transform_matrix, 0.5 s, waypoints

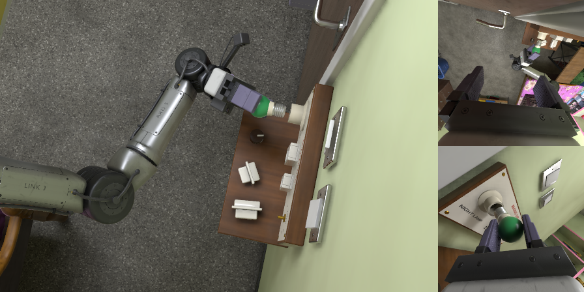R 575 22 202, 83 -37 42, -49 -11 86, 42. L 607 165 511, 0 0 -100, 0 -100 0, 94. Camera 570 -274 1393, -4 17 -99, 98 21 -1
right matrix: 0.271 -0.491 0.828 0.575 0.924 -0.107 -0.366 0.022 0.268 0.865 0.425 0.202; gripper: 0.042
left matrix: 1.000 0.001 0.000 0.607 0.001 -1.000 0.000 0.165 0.000 0.000 -1.000 0.511; gripper: 0.094

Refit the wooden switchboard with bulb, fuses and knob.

right matrix: 0.274 -0.437 0.857 0.580 0.929 -0.110 -0.353 0.022 0.249 0.893 0.376 0.202; gripper: 0.039
left matrix: 1.000 0.001 0.001 0.607 0.001 -1.000 -0.001 0.165 0.001 0.001 -1.000 0.511
